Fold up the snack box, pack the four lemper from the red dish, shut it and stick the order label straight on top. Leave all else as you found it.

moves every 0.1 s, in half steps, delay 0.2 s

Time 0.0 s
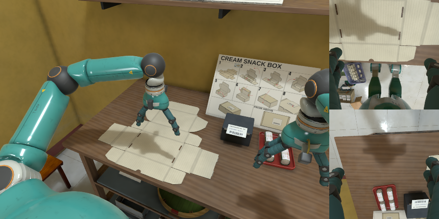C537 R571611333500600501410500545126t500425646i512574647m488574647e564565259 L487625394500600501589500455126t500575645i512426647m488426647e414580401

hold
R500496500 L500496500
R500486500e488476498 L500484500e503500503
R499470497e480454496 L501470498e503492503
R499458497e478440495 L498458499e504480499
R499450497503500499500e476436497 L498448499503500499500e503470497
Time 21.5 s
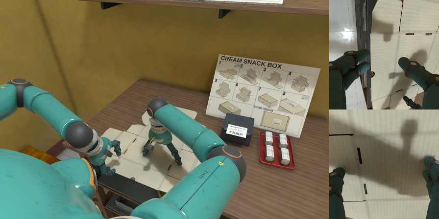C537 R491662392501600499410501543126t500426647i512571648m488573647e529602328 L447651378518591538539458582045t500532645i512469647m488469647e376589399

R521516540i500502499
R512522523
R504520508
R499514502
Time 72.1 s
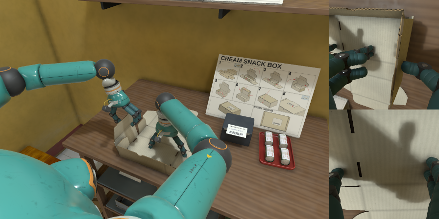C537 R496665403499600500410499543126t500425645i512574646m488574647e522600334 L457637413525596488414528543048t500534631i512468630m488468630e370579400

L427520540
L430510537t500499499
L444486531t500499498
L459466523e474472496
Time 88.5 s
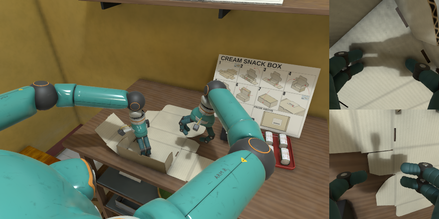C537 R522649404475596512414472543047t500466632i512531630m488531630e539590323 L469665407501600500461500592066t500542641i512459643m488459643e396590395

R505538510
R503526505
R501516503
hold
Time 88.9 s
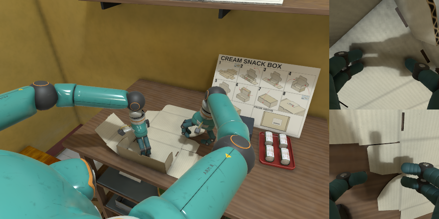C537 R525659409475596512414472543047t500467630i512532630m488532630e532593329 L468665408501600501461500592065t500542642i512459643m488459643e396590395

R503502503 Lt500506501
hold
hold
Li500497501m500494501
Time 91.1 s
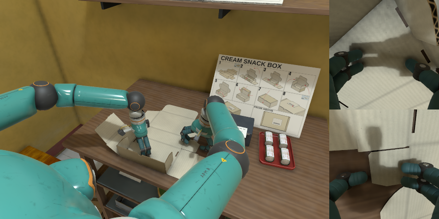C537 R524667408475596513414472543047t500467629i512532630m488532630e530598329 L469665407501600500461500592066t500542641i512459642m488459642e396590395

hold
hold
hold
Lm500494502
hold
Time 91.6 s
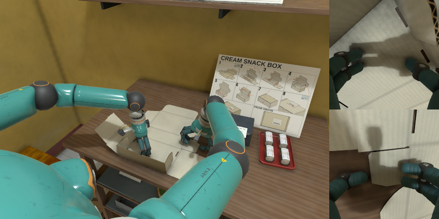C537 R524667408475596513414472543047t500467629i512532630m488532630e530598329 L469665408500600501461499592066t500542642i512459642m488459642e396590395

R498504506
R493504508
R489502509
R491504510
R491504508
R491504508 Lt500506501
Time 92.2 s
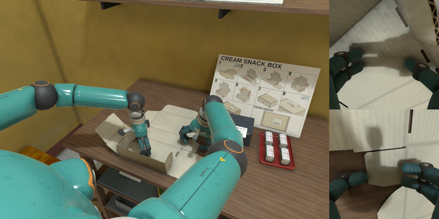C537 R523667409475596513414472543048t500467630i512532630m488532630e529598329 L469665408500600501461499592066t500542642i512459642m488459642e396590395

hold
Rt500504499
hold
R494504506499500502500t500505499
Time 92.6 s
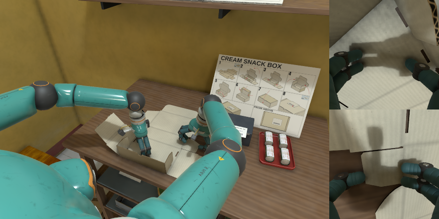C537 R522667410476596512414473543050t500464630i512532630m488532630e528597330 L469665407500600501461499592066t500542642i512459642m488459642e396590395

hold
R494504506t500506499
Li500497502m500493502
Rt500507499
hold
R492498506t500507499
R492492506t500508498
R492488506t500508498 Li500496501
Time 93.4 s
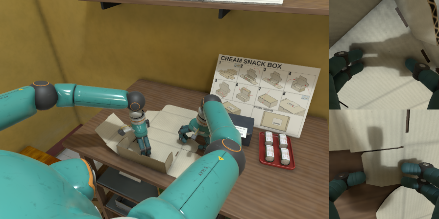C537 R522667410476596512414473543050t500465630i512532630m488532630e528597330 L469665407500600501461500592066t500542642i512459643m488459643e396590395

R489486507
R489484509
R489482509t500508499
R487482508
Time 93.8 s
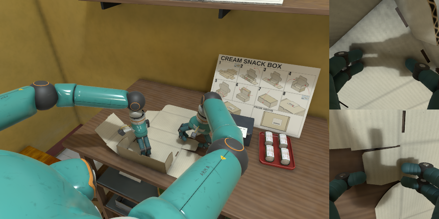C537 R522664410476596512414473543049t500466630i512532630m488532630e529596330 L469665407500600501461500592066t500542642i512459643m488459643e396590395

R487482508
R487486508
R489490509t500506500
R489494507
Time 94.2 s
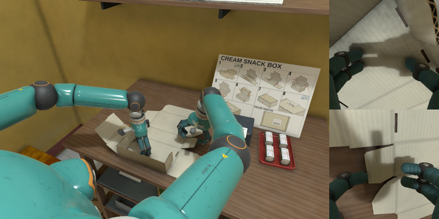C537 R521659410476596512414473543046t500468630i512532630m488532630e530594330 L469665407500600501461500592066t500542642i512459643m488459643e396590395

R492498506t500503501
Rt500502501 Lt500506500
Rt500500501
R497510503t500500501
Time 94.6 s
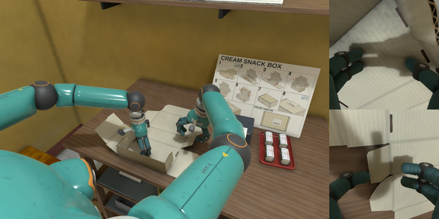C537 R520657411476596512414473543044t500471630i512532630m488532630e530593330 L469665407501600501461500592066t500542642i512459643m488459643e396590395

R499516502t500499501
R499522502 Lt500505501m500492502
R499522504t500500501
hold
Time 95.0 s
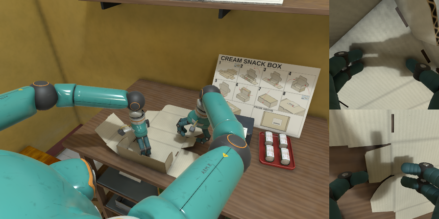C537 R521658411476596512414473543047t500468631i512532630m488532630e530594330 L469665408501600500461500592066t500543641i512459643m488459643e396590395

Rt500502500
R494506505
Lt500504502
hold
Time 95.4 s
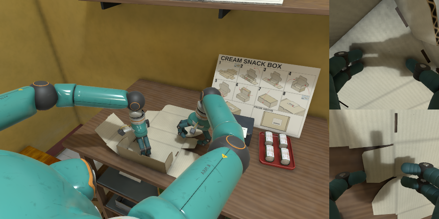C537 R521660410476596512414473543050t500465632i512532630m488532630e530595330 L469665408501600500461500592066t500543641i512459643m488459643e396590395

R501504503500500500500t500504499
R501506503 Lm500492501
R502510501499500502500t500504500
R507516498 Lm500493501
R512522495 Lt500505501
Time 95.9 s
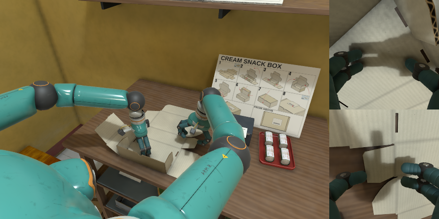C537 R521660410476596512414473543048t500466631i512532630m488532630e530595330 L468665408501600501461500592066t500542642i512458643m488458643e396590395

R512528495501500503500
R509530499t500500499
R506526502t500499498
R501516504t500498498 Li500498501
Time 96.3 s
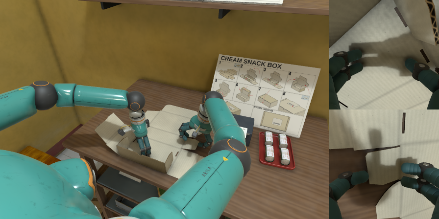C537 R523663409475596513414472543046t500469632i512532630m488532630e531597329 L468665408501600501461500592066t500542642i512458643m488458643e396590395

hold
hold
hold
Lm500494502
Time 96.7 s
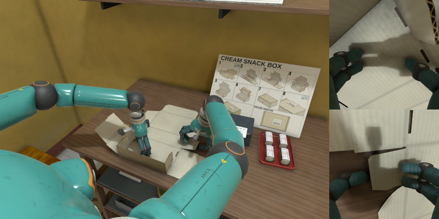C537 R523667409475596513414472543047t500467630i512532630m488532630e530598329 L468665408500600501461499592066t500542642i512458643m488458642e396590395

hold
R496504505
R491504508
R491504508 Li500498501
R494504506
R496504507
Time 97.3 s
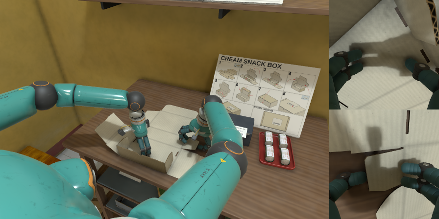C537 R522667410475596513414472543048t500467630i512532630m488532630e529598329 L469665408501600501461500592066t500542642i512459643m488459643e396590395

R496502507
R494496506 Li500499501
R492490506
R491486508
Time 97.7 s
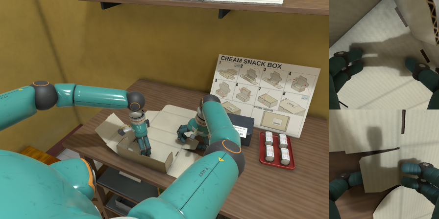C537 R520667410475596513414472543048t500467630i512532630m488532630e528598330 L469665408501600501461500592066t500542642i512459643m488459643e396590395

R491486510 Lm500494501
R488486511
R486486510
R484486512
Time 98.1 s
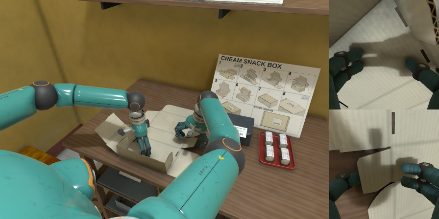C537 R518663411475596513414472543048t500466630i512532630m488532630e528597331 L469665408501600501461500592066t500542642i512459643m488459643e396590395

R486488510
R491494508
hold
hold
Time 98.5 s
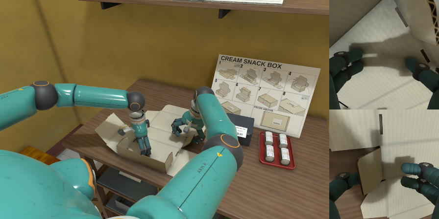C537 R515660413475596513414471543048t500466630i512532630m488532630e527595332 L469665408500600501461499592066t500542642i512459642m488459642e396590395

Rt500501499
R501506504503502497500
R498506506509504492500t500502499
R486502510513504492500t500502500 Lt500504500m500495502
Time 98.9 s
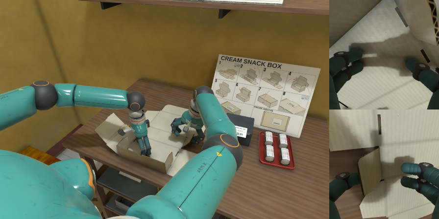C537 R515659413475596513414472543048t500466629i512532630m488532630e527595332 L469665408500600501461499592066t500542642i512459642m488459642e396590395

R469496518518506491500
R456494526517506493500
R449500528512504495500 Lm500494502
R449512530508502496500
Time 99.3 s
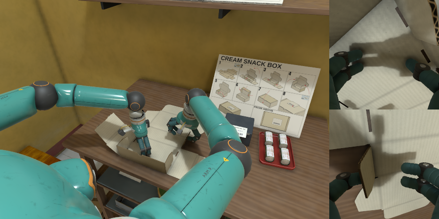C537 R510659416482595525414473543047t500467629i512532630m488532630e531596329 L469665407501600500461500592066t500543641i512459642m488459642e396590395

R454522527505502497500t500501500 Lt500503501
R464528522
R476530516t500500501
R486524510 Lt500503502
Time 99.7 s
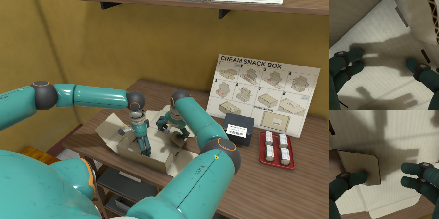C537 R500661421485594530414473543047t500467629i512532630m488532630e526598331 L469665408501600500461500592066t500543641i512459642m488459642e396590395

R494516506
Rt500500501 Lt500502502
R501506503
hold
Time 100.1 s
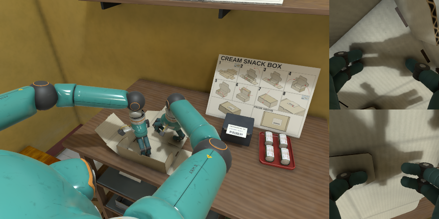C537 R497664423485594530414473544047t500467630i512532630m488532630e522600333 L469665408501600501461500592066t500542642i512459643m488459643e396590395

R501506503500500500500t500499501
hold
hold
hold
hold
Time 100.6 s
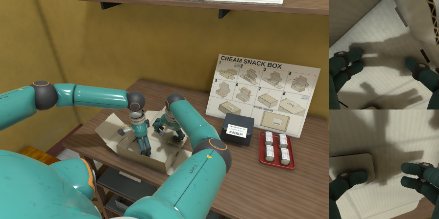C537 R497664423486594530414473543047t500467630i512532630m488532630e522600333 L469665408501600501461499592066t500542642i512459643m488459643e396590395

hold
hold
Lt500503501i500500501
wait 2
Lm500495502
hold
R503504503
hold
R506498502 Lt500502500
R511482497
R518464495
R523444493e530466491
R524432491497498501500e532460491 Lt500502501
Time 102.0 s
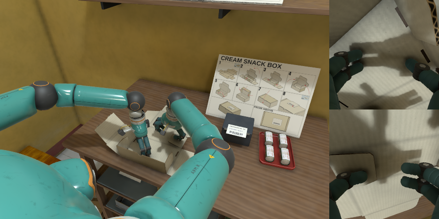C537 R498661422486594530414473543048t500467631i512532630m488532630e523599333 L469665408501600500461500592066t500542641i512459643m488459643e396590395

R521440494t500500498
R514464496495498503500 L498534499
R508480500497500501500
hold
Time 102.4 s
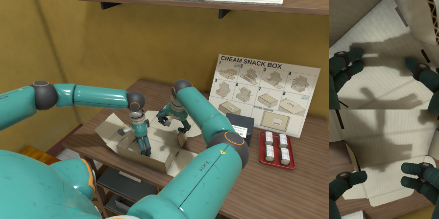C537 R502649420485594529414473543048t500467630i512532630m488532630e529593331 L469665408501600500461500592066t500543641i512459643m488459643e396590395

hold
hold
hold
Lt500501502
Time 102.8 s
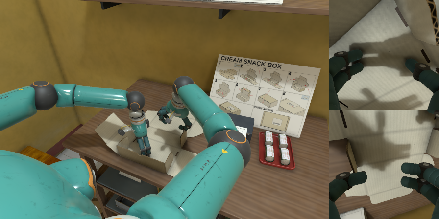C537 R503647420485595529414473543048t500467629i512532630m488532630e530591331 L469665408501600500461500592066t500542641i512459643m488459643e396590395

R507502498497500501500
R517498486494498505500
R534492466489496507500
R553486443485494508500
R564488428482494509500 Lt500502501m500495501
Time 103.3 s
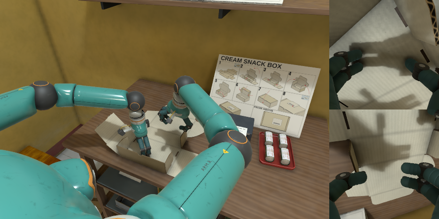C537 R504646418483595527414473543048t500467629i512532630m488532630e531591330 L469665408501600501461500592066t500542642i512458643m488458643e396590395

R567496420482496509500
R562510415486496506500 Li500501501
R559524412492498504500e554504422
R555536412e552508416
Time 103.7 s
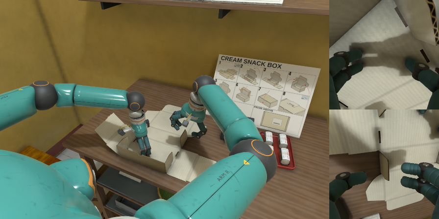C537 R516643403477596516414472543048t500467629i512532630m488532630e541590321 L469665408501600501461499592066t500542642i512458643m488459643e396590395

R553542416497500501500
R544550428 Lm500496502
R533552447
R520548469
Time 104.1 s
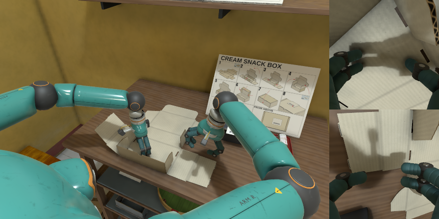C537 R528650384475596513414472543048t500467629i512532630m488532630e552592303 L469665408501600501461499592066t500542642i512459643m488459642e396590395

R511538485
R506524495 Lt500502500
R502512501 Lm500496501
hold
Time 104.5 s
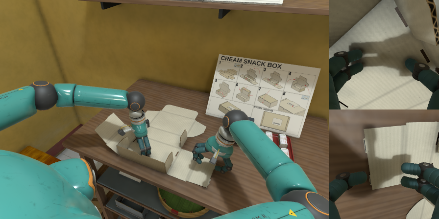C537 R533659375475596512414473543048t500467629i512532630m488532630e555595294 L469665408501600501461499592066t500542642i512459643m488459643e396590395

R501504504 Li500501501
hold
R501506503
R501510503
R501518504 Lt500501502m500496502
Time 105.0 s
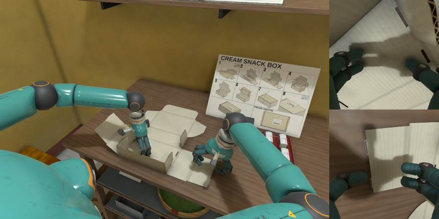C537 R533660375475596512414473543048t500467629i512532630m488532630e555596294 L469665408501600500461500592066t500543641i512459642m488459642e396590395

R501526504499498502500
R499528504
R499522504
R501512504
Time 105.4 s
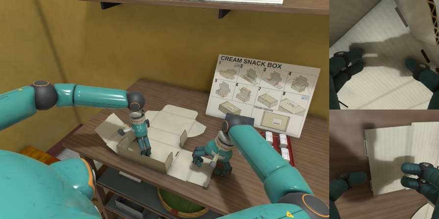C537 R532663375475596512414472543048t500467629i512532630m488532630e554597295 L469665408501600501461500592066t500542642i512459643m488459643e396590395

R503506503
hold
hold
Li500502501
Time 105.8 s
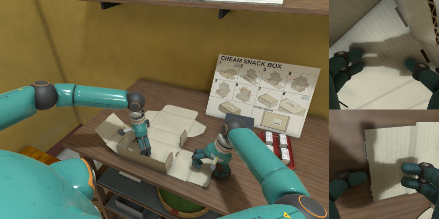C537 R532666375475596512414472543048t500467629i512532630m488532630e554599295 L469665408501600501461499592066t500542642i512459643m488459643e396590395

R501506503 Lt500501501
R501508503
R501512503
R501512504
R501512504
R501502503
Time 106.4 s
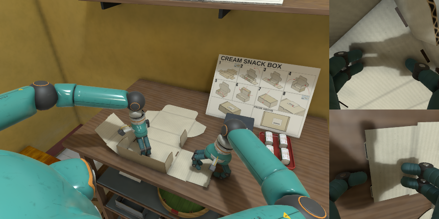C537 R532667375475596512414472543048t500467629i512532630m488532630e553599295 L469665408501600501461499592066t500542642i512459643m488459643e396590395

hold
Lt500501500
hold
hold
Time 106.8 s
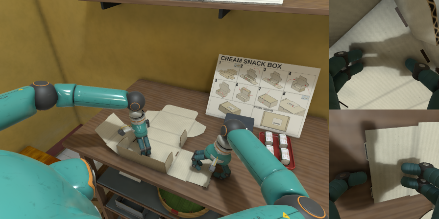C537 R532667375475596512414472543048t500466629i512532630m488532630e553599295 L469665408501600501461499592066t500542642i512459643m488459643e396590395

hold
R501504504
R496504507
R491502508500500500500
R489502509
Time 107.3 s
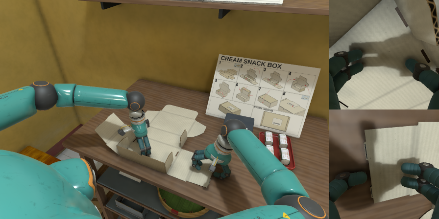C537 R532667375475596512414472543048t500466629i512532630m488532630e553600295 L469665408501600500461500592066t500542641i512459643m488459643e396590395

R491504510
R491504508t500501500
R491504508 Lt500500502
Rt500503500
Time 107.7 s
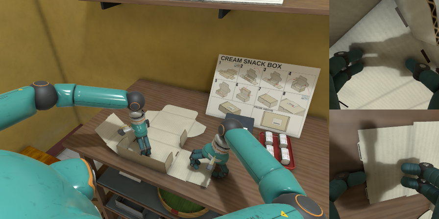C537 R530667376475596512414472543049t500465629i512532630m488532630e553600296 L469665408501600500461500592066t500542641i512459643m488459642e396590395

R494504506t500505500
hold
Rt500506500 Lt500500501
Rt500507499
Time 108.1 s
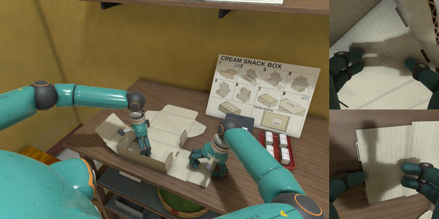C537 R530667376476596512414473543051t500464630i512532630m488532630e553600296 L469665408501600501461499592066t500542642i512459643m488459643e396590395

hold
Rt500507499
Rt500508499
R491502508
R491498508t500508499
R491492508t500509499
R491486508
R489480509
R489476509t500510498 Lt500499500
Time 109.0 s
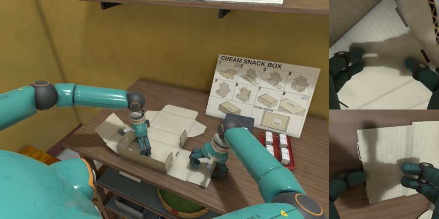C537 R530666376476596512414473543050t500465631i512532630m488532630e553599296 L469665408500600501461499592066t500542642i512459643m488459643e396590395

R486476510 Lt500499500
R486476510
R484476510
R486480510t500509499
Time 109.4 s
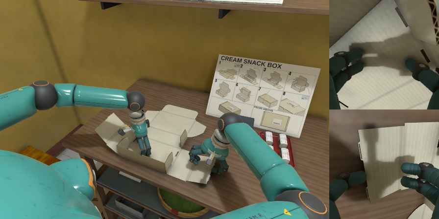C537 R530661376476596512414473543049t500466631i512532630m488532630e554597296 L469665408501600501461500592066t500542642i512459643m488459643e396590395

R489486509
R489492507t500506500 Lt500500501
R491496508t500504500
R494500506t500502500
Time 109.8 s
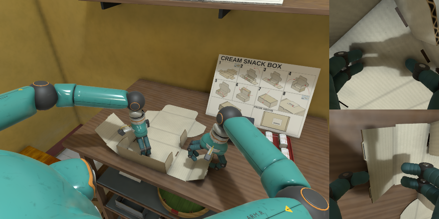C537 R528656377476596512414473543044t500470630i512532630m488532630e554595297 L469665408501600500461500592066t500542641i512459643m488459643e396590395

Rt500501500
Rt500500501
Rt500499500
R499510504t500499500 Lt500499501
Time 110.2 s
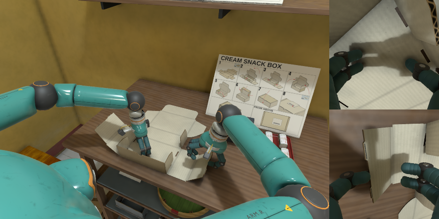C537 R527655377475596512414472543043t500471630i512532630m488532630e554595297 L469665408501600500461500592066t500542641i512459643m488459643e396590395

R501516503t500499500
R501520503
R499520504
R499516504t500501500
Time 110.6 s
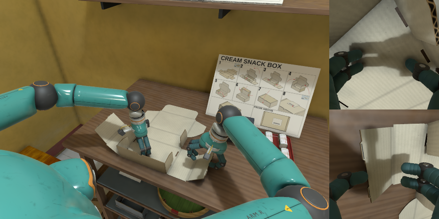C537 R528656377475596512414472543047t500467631i512532630m488532630e554595297 L469665408501600501461500592066t500542641i512459643m488459643e396590395

Rt500503500
hold
hold
R501504503t500505500
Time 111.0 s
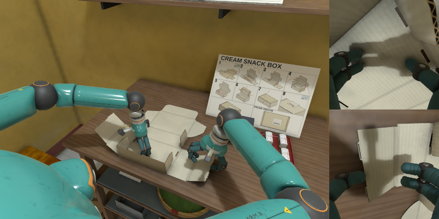C537 R528658377475596512414473543050t500464631i512532630m488532630e554596297 L469665408501600501461500592066t500542642i512459643m488459643e396590395

R504508501
R509516497t500505500 Li500503501
R514524494
R514532496
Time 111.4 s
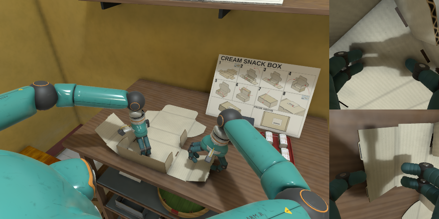C537 R529658377475596512414472543049t500466632i512532630m488532630e554597297 L469665408501600501461500592066t500542642i512459643m488459643e396590395

R511536499t500501499
R506532500t500499498
R503522503t500498498
hold
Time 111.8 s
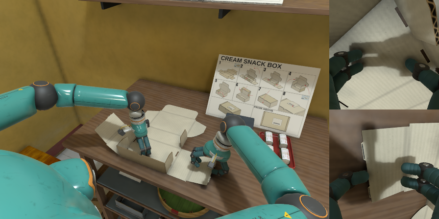C537 R531664375475596512414472542045t500469632i512532630m488532630e553599295 L469665408501600501461500592066t500542642i512459643m488459643e396590395

hold
hold
R499504504
R494504506
R491504508
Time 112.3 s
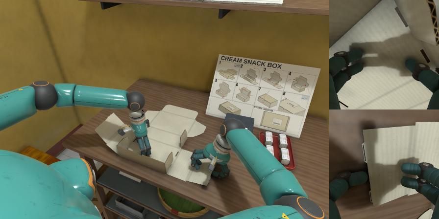C537 R531666375475596512414472543047t500467630i512532630m488532630e553600295 L469665408501600501461500592066t500542642i512459643m488459643e396590395

R494502506
R494502506 Lm500497502
hold
R496500505
